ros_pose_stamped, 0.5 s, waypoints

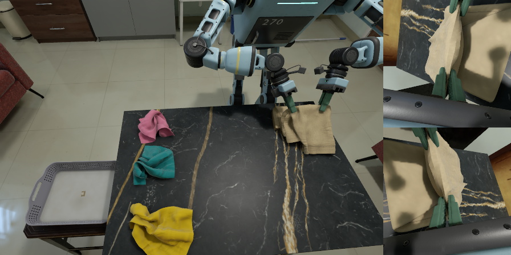R 538 -46 849, 62 43 -66, 75 -7 66, 7. L 538 76 851, 62 -29 -73, -75 6 -66, 7. Base. Camera 1056 -496 1471, -58 4 -81, 5 100 1
right_pose: {position: {x: 0.5384, y: -0.0460, z: 0.8486}, orientation: {x: 0.610, y: 0.675, z: 0.404, w: 0.092}}
right_gripper: {position: 0.0066}
left_pose: {position: {x: 0.5383, y: 0.0757, z: 0.8509}, orientation: {x: -0.597, y: 0.713, z: -0.334, w: 0.153}}
left_gripper: {position: 0.0072}
base: {forward: 0.0000, left: 0.0000, turn_left: 0.000}

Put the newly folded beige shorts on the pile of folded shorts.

right_pose: {position: {x: 0.5010, y: -0.0458, z: 0.8216}, orientation: {x: 0.608, y: 0.675, z: 0.406, w: 0.096}}
right_gripper: {position: 0.0050}
left_pose: {position: {x: 0.4996, y: 0.0753, z: 0.8241}, orientation: {x: -0.596, y: 0.712, z: -0.338, w: 0.155}}
left_gripper: {position: 0.0041}
